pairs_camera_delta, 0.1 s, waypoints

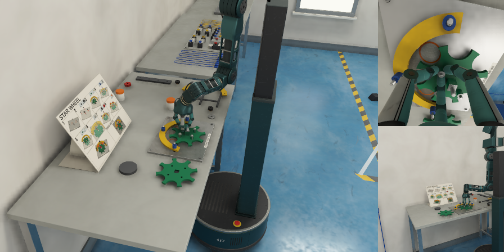R -29 7 1793, -2 83 55, 82 33 -47, 12, tips 0 -14 152, 13 8 153, -12 7 153. Base. Camera 1053, 2 -83 -56

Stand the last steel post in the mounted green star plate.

position x=+0 y=+0 z=+0 rotation rx=+0.4 ry=-0.1 rz=+0.3 grip=+4 thumb thumb_x=+0 thumb_y=-2 thumb_z=+0 index index_x=+3 index_y=+1 index_z=-1 middle middle_x=-1 middle_y=+1 middle_z=+0 | base forward=+0 left=+0 turn_left=+0.0
